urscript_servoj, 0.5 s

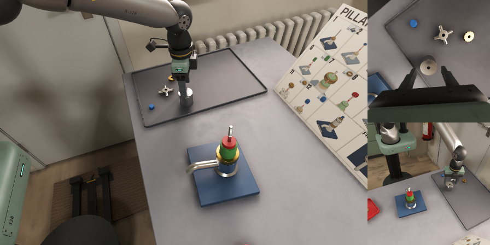R joints -29 54 -16 67 14 61 38, 658 229 80, 0 0 -100, 43 91 0, 64. Torso joints 481. Base. Camera 527 -292 530, 13 63 -76, 95 -31 -9
servoj([-0.5042, 0.9443, -0.2777, 1.1623, 0.2511, 1.0646, 0.6546])
rq_move(106)
set_torso([0.481])
set_base([0.000, 0.000, 0.0000])

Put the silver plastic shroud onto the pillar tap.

servoj([-0.5003, 0.9809, -0.2692, 1.1710, 0.2571, 1.0193, 0.6518])
